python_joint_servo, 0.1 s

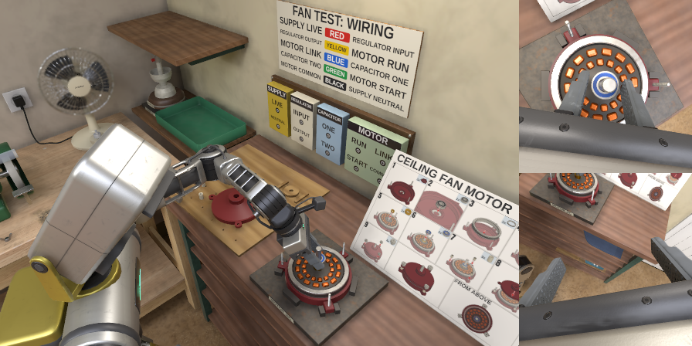R joints 103 114 -50 144 -52 69 -26, 269 -259 263, 66 46 -59, 74 -52 42, 110. L joints 87 33 -77 108 -115 84 58, 504 66 102, 50 -15 -85, -29 -96 0, 41. Torso joints 358. Base. Camera 267 -515 831, 15 78 -60, 97 -24 -7
right.servo_j([1.792, 1.981, -0.869, 2.509, -0.909, 1.201, -0.450])
right.gripper.move(0.110)
left.servo_j([1.525, 0.570, -1.352, 1.891, -2.009, 1.472, 1.004])
left.gripper.move(0.041)
torso.move(0.358)
base.move(0.000, 0.000, 0.000)

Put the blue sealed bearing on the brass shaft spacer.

left.servo_j([1.528, 0.569, -1.350, 1.890, -2.006, 1.474, 1.003])
left.gripper.move(0.048)
